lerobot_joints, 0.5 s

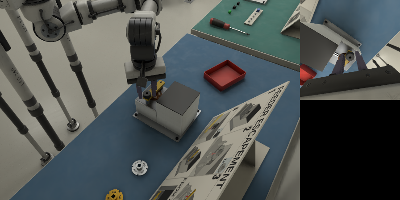R joints -44 94 75 115 80 102 164, 660 -99 114, -1 0 -100, -83 -55 1, 32. Torso joints 596. Camera 895 -548 660, -30 59 -75, 92 39 -5
{"j1.pos": -43.9, "j2.pos": 94.0, "j3.pos": 75.5, "j4.pos": 114.7, "j5.pos": 79.7, "j6.pos": 101.8, "j7.pos": 164.0, "grip.pos": 29, "t1.pos": 595.9}

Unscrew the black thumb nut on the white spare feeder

{"j1.pos": -43.9, "j2.pos": 94.1, "j3.pos": 75.5, "j4.pos": 114.7, "j5.pos": 79.7, "j6.pos": 101.8, "j7.pos": 163.5, "grip.pos": 12, "t1.pos": 595.9}
